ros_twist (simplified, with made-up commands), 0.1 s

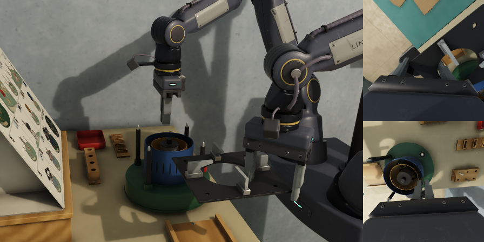R 466 -156 179, 0 0 -100, 0 -100 0, 7. L 361 233 181, -1 0 -100, 72 -70 -1, 75. Base. Camera 720 825 546, -27 -90 -35, -96 27 5

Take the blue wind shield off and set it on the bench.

right_twist: {linear: {x: 0.000, y: 0.005, z: 0.003}, angular: {x: 0.00, y: 0.00, z: 0.00}}
right_gripper: {position: 0.009}
left_twist: {linear: {x: -0.016, y: 0.058, z: -0.005}, angular: {x: 0.00, y: 0.00, z: 0.00}}
left_gripper: {position: 0.065}
cmd_vel: {linear: {x: 0.000, y: 0.000}, angular: {z: 0.00}}
